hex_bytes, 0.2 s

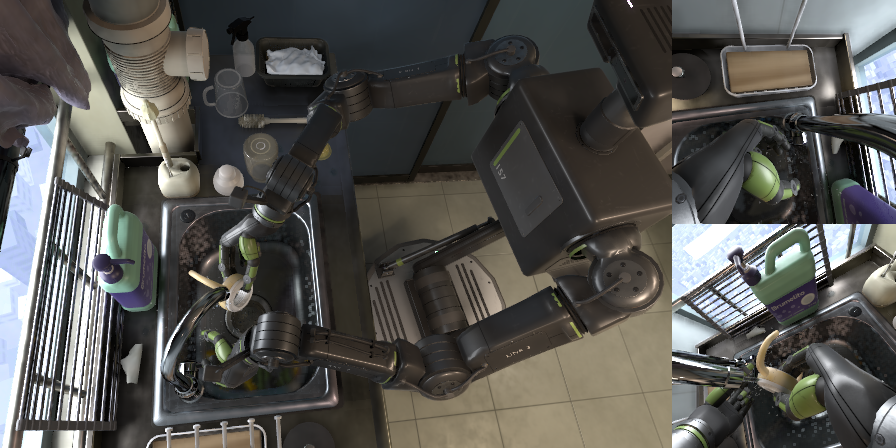R -85 852 285, 5 56 -83, -77 55 32, 5, tips 14 35 123, 24 57 124, 6 53 124, -10 43 56, -22 42 51. L -139 917 181, -66 57 49, -13 -73 67, 43, tips 15 -18 125, 24 -76 125, 7 -76 125, -10 -40 66, -21 -39 60. Base. Camera 1015, 9 89 44, 99 -10 0

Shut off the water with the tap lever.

7ED7FD7DA800800800FFF8008008008008008008008008008008008008008008008008008008008008008C3800800800800800800800800800800800800800800800800800800
